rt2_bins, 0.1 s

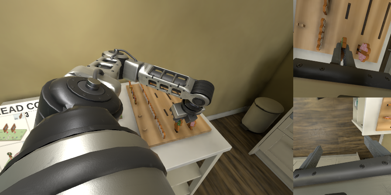R 401 46 347, 0 0 -100, 0 100 0, 110. L 366 357 97, 6 37 -93, 99 -16 0, 8. Base. Head 64 39. Camera 78 77 520, 34 70 -63, 90 -44 0

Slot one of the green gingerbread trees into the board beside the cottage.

0 128 128 128 128 128 128 0 125 132 144 128 128 128 255 128 128 128 128 128
